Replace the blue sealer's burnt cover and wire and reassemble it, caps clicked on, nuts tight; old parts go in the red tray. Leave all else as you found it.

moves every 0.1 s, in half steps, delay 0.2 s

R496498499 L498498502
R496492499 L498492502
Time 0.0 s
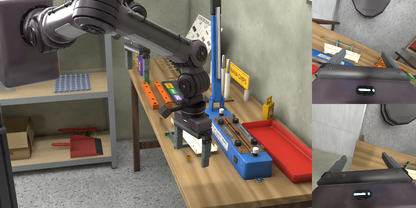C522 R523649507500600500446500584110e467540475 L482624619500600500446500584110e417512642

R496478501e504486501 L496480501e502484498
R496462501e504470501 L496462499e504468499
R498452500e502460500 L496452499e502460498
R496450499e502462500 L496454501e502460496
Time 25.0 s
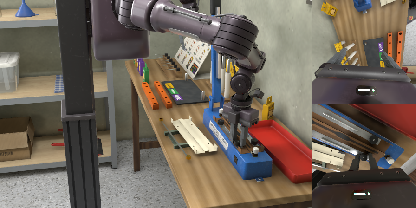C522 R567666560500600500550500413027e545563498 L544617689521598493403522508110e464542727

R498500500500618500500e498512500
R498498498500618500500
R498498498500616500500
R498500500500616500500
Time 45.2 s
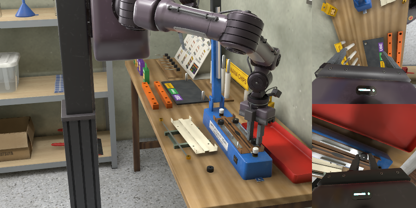C522 R581666563500600499533500406027e550562506 L544617689521598493403522508110e464542727

R498498498500616500500e496518499
R498498500500616500500
R498500500500616500500
R498500498500616500500
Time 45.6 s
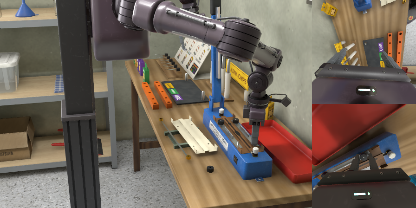C522 R581666563499600500447499415027e549566504 L544617689521598493403522508110e464542727

R498498498500618500500e496514499
R498498498500618500500
R498498500500616500500
R498500500500616500500
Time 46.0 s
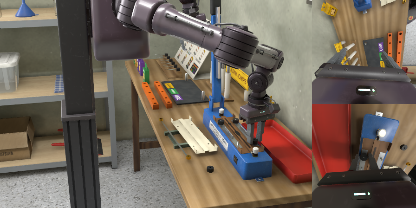C522 R581666563499600500401499489027e547570503 L544617689521598493403522508110e464542727

R498500500500618500500
R498500498500618500500e498512502
R498498498500616500500
R498498500500616500500e503498504
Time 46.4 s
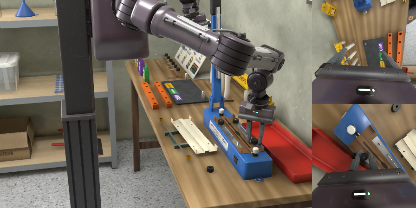C522 R581666563500600501422500563027e545574502 L544617689521598493403522508110e464542727

R498500500500618500500
R500498500500608500473
R496500498500566500500
R498498500500524500500
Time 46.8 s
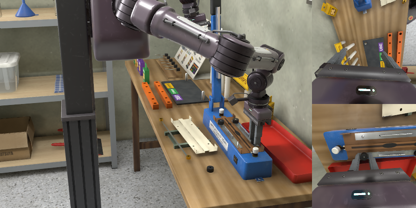C522 R581666563500600500497500600027e545575502 L544617689521598493403522508110e464542727

hold
hold
hold
R498500498500490500500
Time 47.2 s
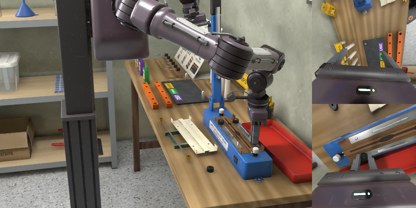C522 R581666563500600500508500600021e545576503 L544617689521598493403522508110e464542727

R498500498500450500500
R498500498500406500500e510480503
R498500498500386500500
R498500498500382500500
